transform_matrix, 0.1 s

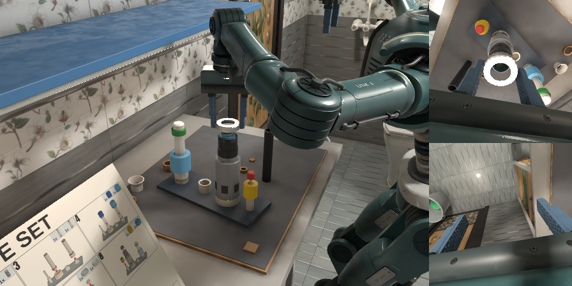R 309 -298 1191, 0 0 -100, 0 100 0, 110. L 394 307 1079, 0 0 -100, 93 36 0, 52. Base. Camera 67 1016 1427, 40 -79 -46, -89 -45 -1
right matrix: -1.000 0.000 0.000 0.309 0.000 1.000 0.000 -0.298 0.000 0.000 -1.000 1.191; gripper: 0.110
left matrix: -0.362 0.932 0.000 0.394 0.932 0.362 0.004 0.307 0.004 0.002 -1.000 1.079; gripper: 0.052
base: 0.000 0.000 0.000

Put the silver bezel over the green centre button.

left matrix: -0.361 0.932 0.001 0.393 0.932 0.361 0.004 0.308 0.003 0.002 -1.000 1.075; gripper: 0.047
